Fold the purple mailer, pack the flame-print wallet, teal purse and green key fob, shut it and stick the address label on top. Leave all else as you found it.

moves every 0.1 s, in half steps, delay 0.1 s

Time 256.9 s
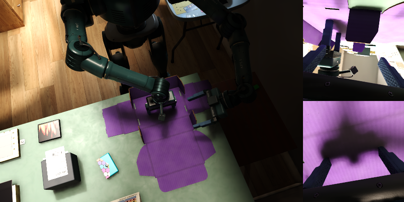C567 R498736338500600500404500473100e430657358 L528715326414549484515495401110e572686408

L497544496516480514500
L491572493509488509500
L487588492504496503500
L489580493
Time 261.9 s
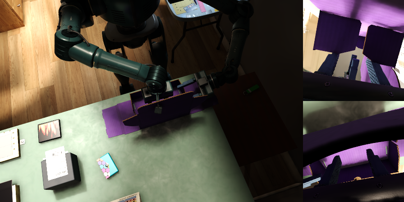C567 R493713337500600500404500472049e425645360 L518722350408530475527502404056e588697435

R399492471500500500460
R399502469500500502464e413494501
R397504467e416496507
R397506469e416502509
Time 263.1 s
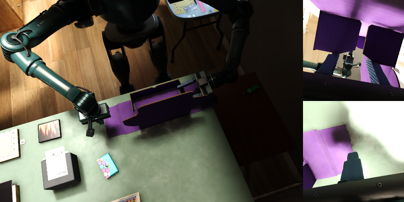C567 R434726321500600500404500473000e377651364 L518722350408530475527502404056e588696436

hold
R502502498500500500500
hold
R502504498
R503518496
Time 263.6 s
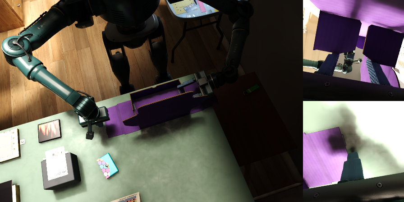C567 R432731320500600500404500473000e375656364 L518722350408530475527502404056e588696436

R503532494
R503532494
R504522497
R512512502
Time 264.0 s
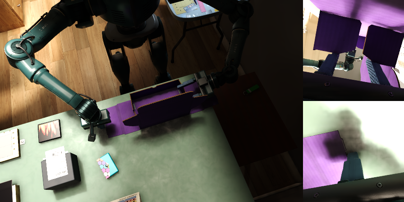C567 R433736319500600500404500473000e376658363 L518722350408530475527502404056e588696436

R519506504
R517504504
R512502502502500498500
R514488502505500489500
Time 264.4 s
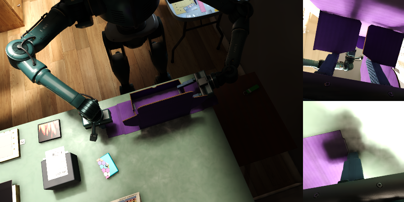C567 R434737320499600499404499473000e378658362 L518722350408530475527502404056e588696436

R516472502505498479500
R516466502508500471500
R516468502511500464500
R519476504511500460500
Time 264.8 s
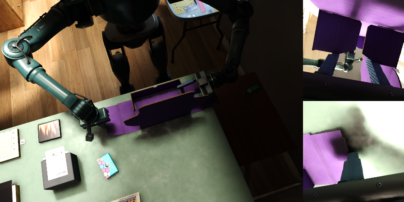C567 R435732320514599504405514473000e373659364 L518722350408530475527502404056e588696436

R521482503511500458510
R525492505511500460500
R531498508511500460521
R540504511511500460500e487528506
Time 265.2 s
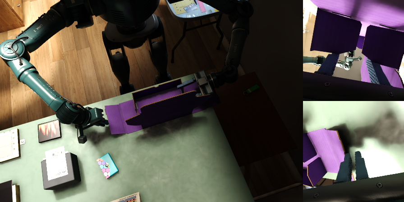C567 R438728321541591511413542475014e366664367 L518722350408530474528502404056e588696436

R548506512511500462519
R554504513512500466500
R554498513510500470520
R552488515507500477500 L496516501
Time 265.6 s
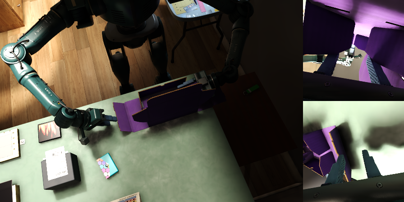C567 R447727323563576518427565479041e364670368 L518723350408531474528502404057e588696436

R552476515506500483514
R552460513505500489500
R550452512501500494500
R554462513499500496500e521478487
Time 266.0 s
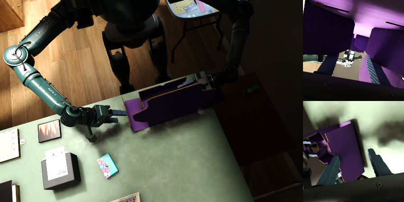C567 R457721326571568520435574482060e366672367 L518723350408531474528502404057e588696436

R560484514500500500500
R565506516499500508500
R563522516494500519500
R548530512491500527500
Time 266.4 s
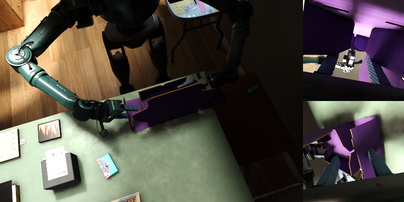C567 R470718330568571520432571481060e372668363 L518723350408531474528502404057e588696436

R531532506488502534497
R514528502487502536500
R506524499484500534495
R502520498484500534500e552454493
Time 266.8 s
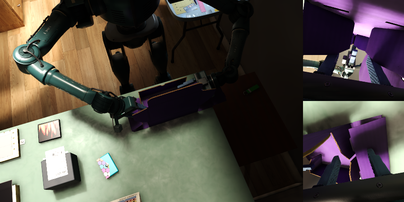C567 R475724331549586512417550476053e383661359 L518723350408531474528502404057e588696436

R500516498484502532500e552456495
R500510498489502522500e534468500
hold
hold
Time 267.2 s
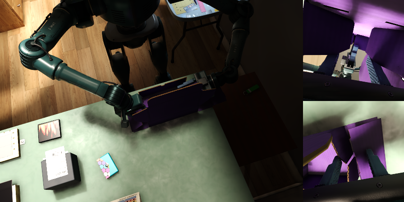C567 R475727331532595503409531473052e392653358 L518723350408530474528502404057e588697436

hold
R500510498490500513494
R498516498477502525486
R492524497467506528500
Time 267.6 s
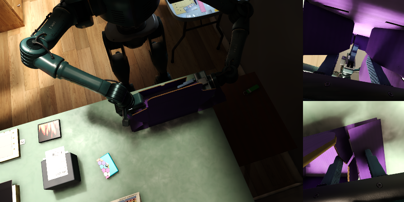C567 R476727331527596498408525471044e394651358 L518723350408531474528502404057e588697436

R483528494461508527488e537472505 L496514501
R481522492456506518500e516490502 L489512491
R481514492452504506486e496506499 L484504484504500499463
R481502492451504496500e473518495 L494474489505500493500
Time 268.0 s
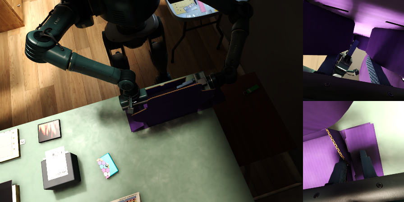C567 R474730331512594468404502472026e402645359 L517723349408531475527502404055e587697435

R483496494454502490476e471522496 L514446500506500487500
R489498495468502490500 L545446506505500477500
R496498499 L568472513504502469500
L570488513502508467500
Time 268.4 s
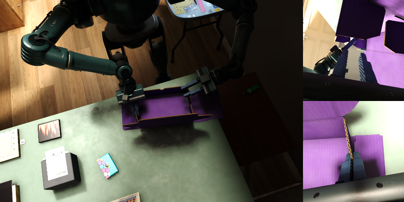C567 R471728330516582445404501473003e397647359 L522714349413543476527502404020e589690434

R498502498498500502506 L562492512498516466480
R498514498 L552498511491530463500
R498528498 L548500510485542462500e490470467
R498538500 L543504508481552462500e485472460
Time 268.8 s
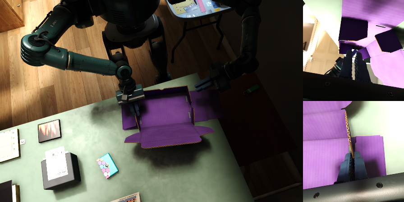C567 R471729330517582445404501473007e396648359 L535713352424563487511492401003e590682434

R497546504 L539506507481556462500e483476460
R498532502501502504500 L535506508481556462500e483478462
R498526502501502506500 L535504508479556462500e486476470
R496530503499504508500 L537504505479558462500e487476476
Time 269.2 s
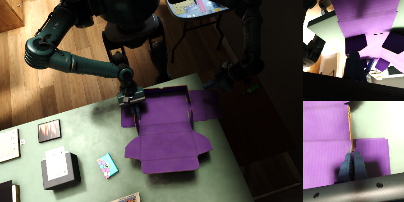C567 R471734329515582444404500474006e398651358 L544713354442581503468481407000e587677426

R497532504 L537506505481556462500e492480483
R497532504501502506500 L537508505481556462500e495482493
L537510505481556462500e500484502
R497526504 L539512505479558462500e505484509
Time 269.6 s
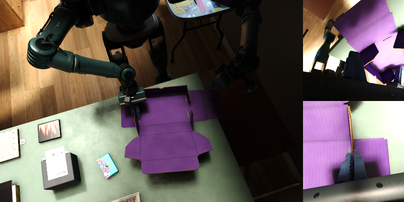C567 R471734329512581443403497475006e401651357 L552715356469595509428483433000e585672423

R497522504 L539518505481556464500
L535528506484546470500
L529542504487536476500
L525570503492522485500
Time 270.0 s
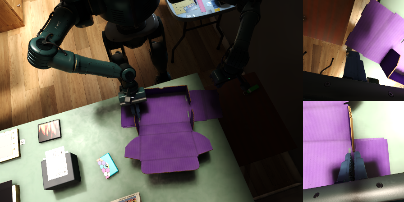C567 R471734329511582443403496475006e401650357 L559719358495600502406496466000e587670426

L518588502497510494500
L512564502
L504522499500500500500
hold
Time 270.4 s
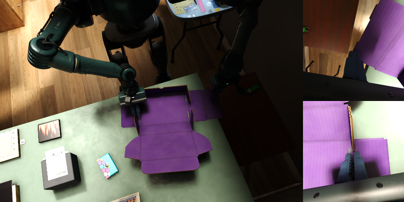C567 R471734329511582443403496475006e401650357 L563733358500600500404500473000e588676428

hold
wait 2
L499502496
hold
hold
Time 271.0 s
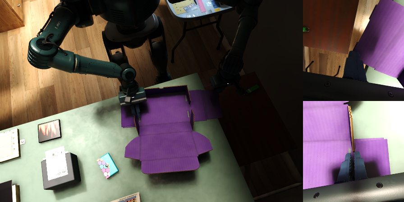C567 R471734329511582443403496475006e401650357 L563733358500600500404500473000e588676428

hold
R494498517500500502510
R494474529
R498452531
R498442531500502498500
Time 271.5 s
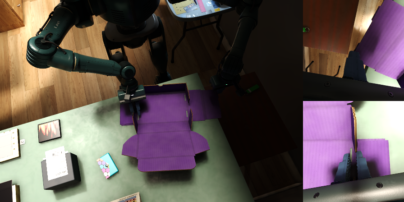C567 R470732332510582444403495475016e400648358 L563733358500600500404500473000e588676428

R500442530508506499500
R505444526518510502500 L500492498498500502520
R511450519531516502500 L497456490496500517500
R516458514540520501540 L492418483494498531540
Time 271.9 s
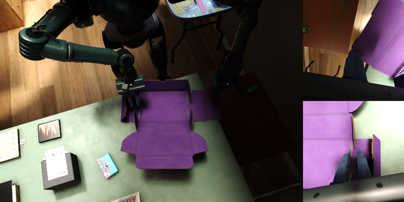C567 R470720339508585448402497479016e398641361 L563732358499600500404499473003e588676428

R531466508545520502540 L485410478502486544540
R549472504545516502540 L479426477515474551540
R574486494541510503540 L475452475527466551540
R589502486534504502540 L471472480534460546540
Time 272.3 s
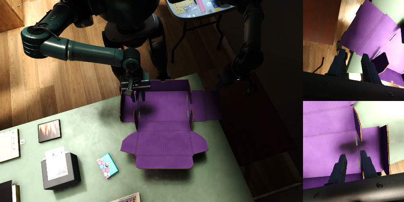C567 R476712341502597476400500492034e403641361 L560715353471596500411473463039e587673427

R593522484529500502540 L469486482538458543540
R585540485522500501540 L471492482538458543540
R559568488512500500539 L472494484540458543540
R533588492 L472494484540458543535
